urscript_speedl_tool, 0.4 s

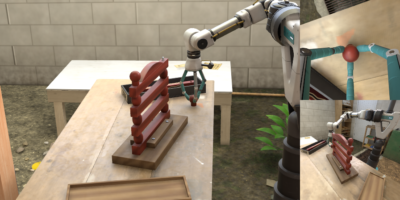R 173 857 2043, 0 100 0, -82 0 -57, 30, tips 0 -19 198, 19 12 199, -19 12 199. Base. Camera 1612, -1 39 92, 100 4 0

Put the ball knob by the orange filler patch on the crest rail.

speedl(in_tool([0.002, 0.000, -0.026, 0.00, 0.00, -0.15]), a=5)
rq_move(199)
set_thumb([0.000, -0.002, 0.002])
set_index([0.000, 0.000, 0.000])
set_middle([0.002, -0.002, -0.002])
set_base([0.000, 0.000, 0.000])
